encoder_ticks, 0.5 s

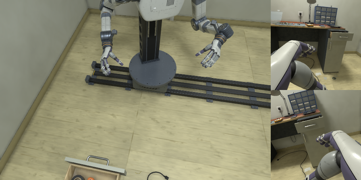R joints -54 13 29 139 29 -16 56, 342 -361 746, 75 38 -54, 59 -75 29, 96, tips 15 -12 123, 21 106 124, 4 106 125, -13 107 122, -28 104 102. L joints -6 17 8 125 73 -64 0, 442 127 777, 7 -78 -62, -90 23 -38, 96, tips 15 12 123, 21 -106 124, 4 -106 125, -13 -107 122, -28 -104 102. Torso joints 532. Base. Camera 1028 -382 1541, -53 10 -84, 25 97 -4
1436,2192,2379,3629,2384,1868,2683,96,15,-12,123,21,106,124,4,106,125,-13,107,122,-28,104,102,1978,2239,2134,3473,2874,1315,2043,96,15,12,123,21,-106,124,4,-106,125,-13,-107,122,-28,-104,102,532,0,0,2048

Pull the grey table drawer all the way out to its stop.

1436,2192,2382,3634,2385,1862,2684,96,15,-12,123,21,106,124,4,106,125,-13,107,122,-28,104,102,1980,2241,2134,3476,2873,1314,2050,96,15,12,123,21,-106,124,4,-106,125,-13,-107,122,-28,-104,102,480,0,0,2048
